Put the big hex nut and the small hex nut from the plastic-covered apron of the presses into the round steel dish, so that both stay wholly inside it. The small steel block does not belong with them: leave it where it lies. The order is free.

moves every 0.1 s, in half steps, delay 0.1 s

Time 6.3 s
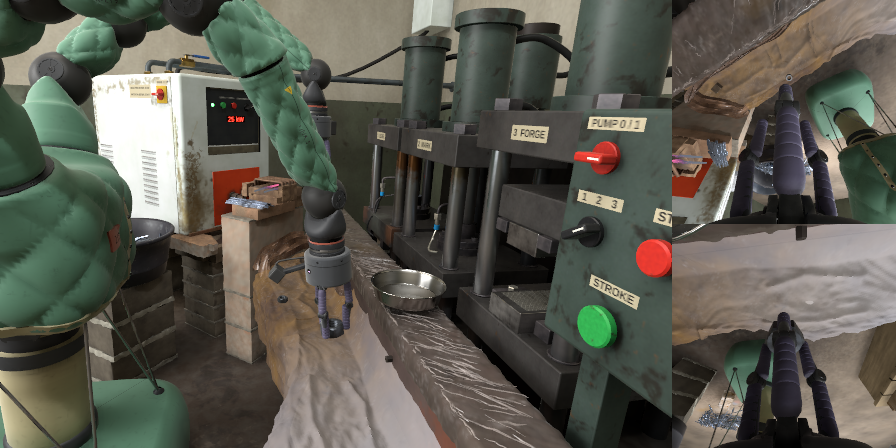C515 R505595430510600502562495421041e455466400 L489543529501600500521500402050e416432529

R573382550501492489500 L453640499501498498500
R585398557501490489500 L455640498501498498500
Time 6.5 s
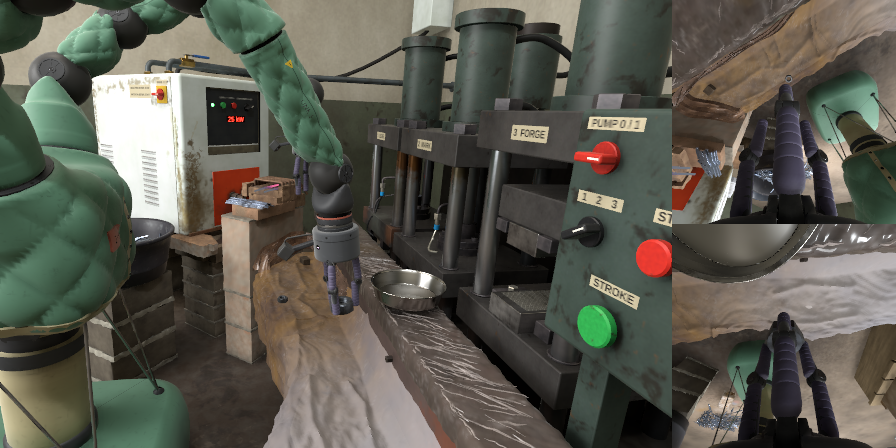C515 R511582434513599502563493423041e453457403 L485557529501600500521500402050e418438532

R603422562501492489500 L454642497501498498500
R613446565500492491500 L455640498
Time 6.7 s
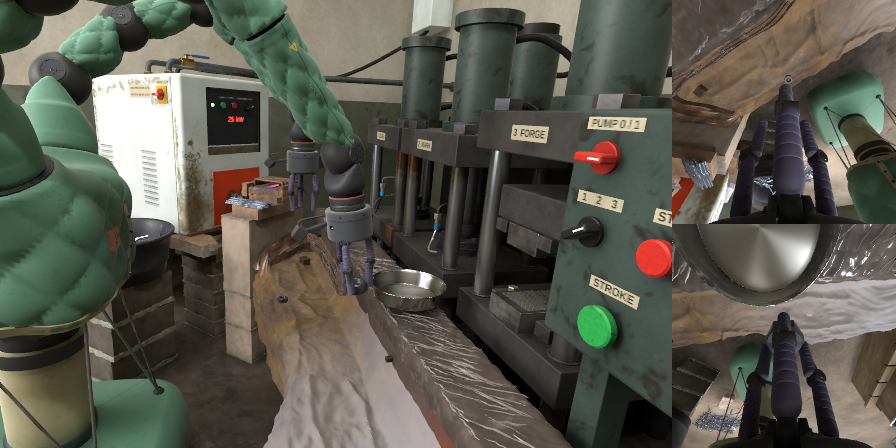C515 R519576439515599502565492425041e453455406 L482568529502600501522500402050e421443534

R619470566502492492500 L454640497501498498500
R615488561502494492500 L455640498
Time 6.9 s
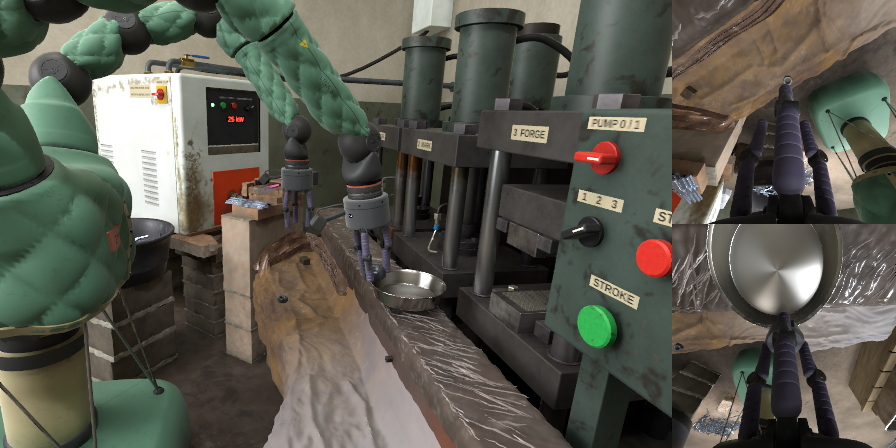C515 R528573444517599503566491426041e455459410 L478580529502600501522500403050e423450535

R597500552 L455642498499498497500
R576504540501496494500 L460642498500498496500
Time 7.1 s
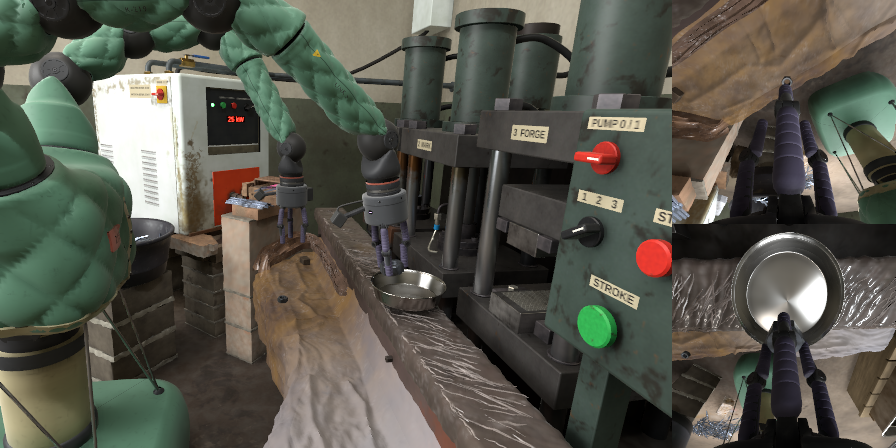C515 R535573447518598503567490427041e457463413 L476588529502600501523500403050e424453536

R548504524 L466636499
R526500515 L476626498501498498500
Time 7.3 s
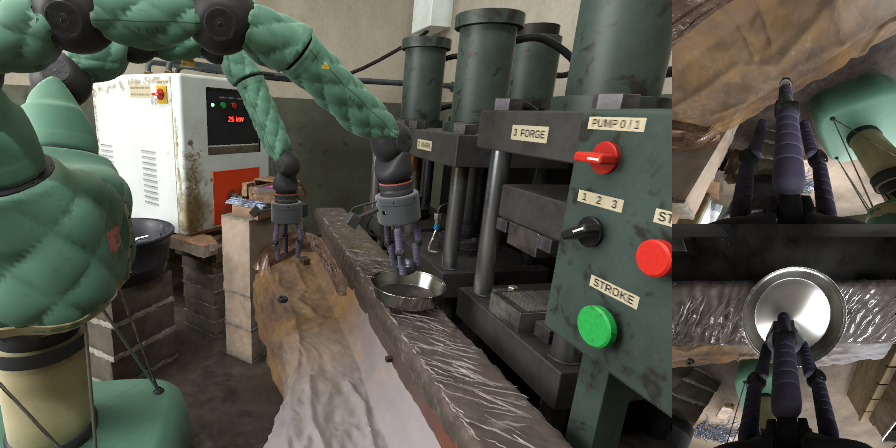C515 R541573450519598504568490427041e459469416 L473600529503600500523500403050e426461537

L485602498501498498500
L491576500
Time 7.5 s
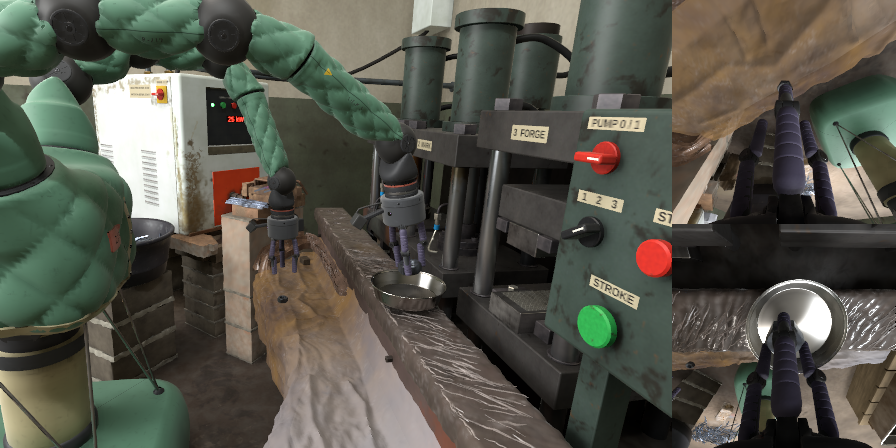C515 R543574452520598504568489428041e460473418 L471610529503600500524500403050e427470538

R500496500 L496546500
L500522500
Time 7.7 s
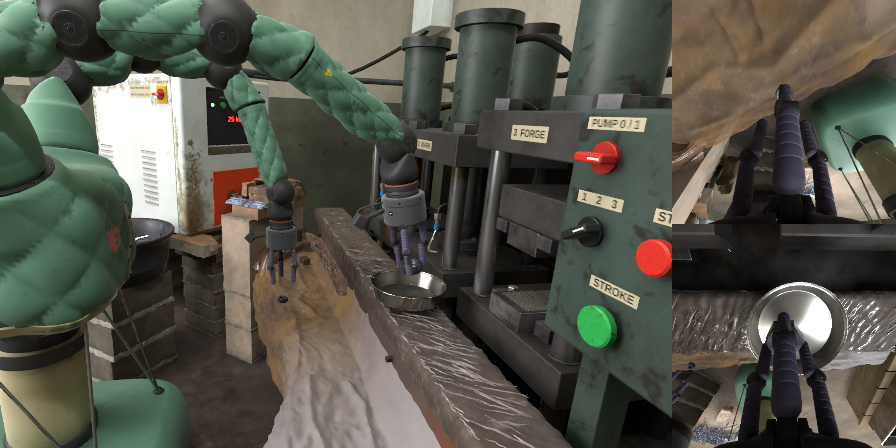C515 R544574452520598504568489428041e460473418 L470617529503600501524500403050e429478538

L500508500
hold
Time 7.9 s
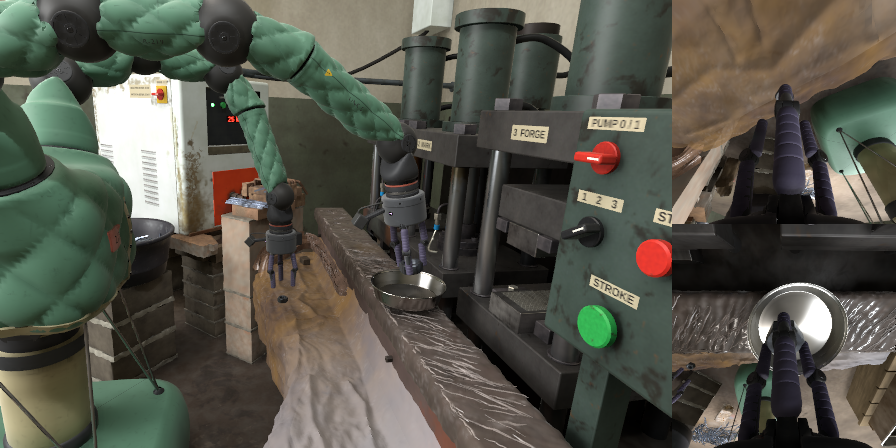C515 R544574452520598504568489428041e460473419 L470618529503600501524500403050e429479538

hold
hold
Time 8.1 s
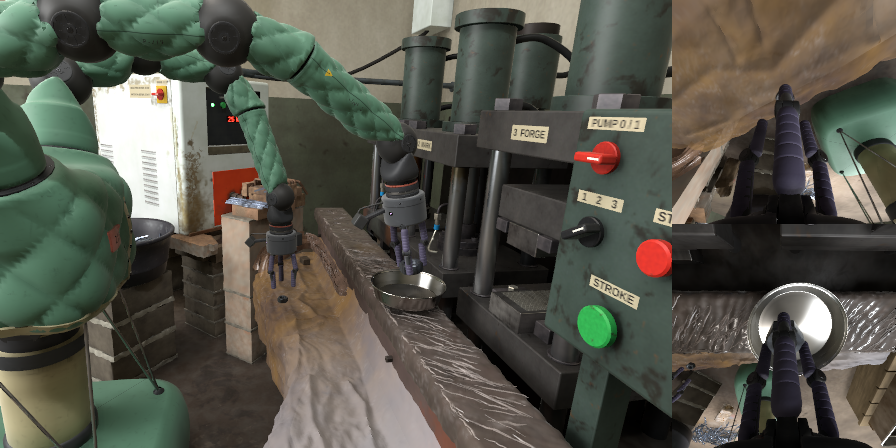C515 R544574452520598504568489428041e460473419 L470618529504600501524500403050e429480538

hold
hold
L497494498
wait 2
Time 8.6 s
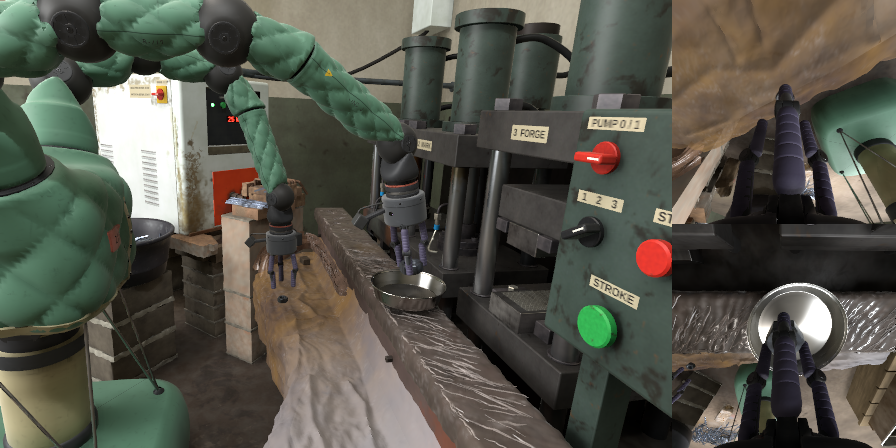C515 R544574452520598504568489428041e460473419 L470618529504600501524500403050e429479538

L498494499
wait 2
R499510497501502498500 L498518499
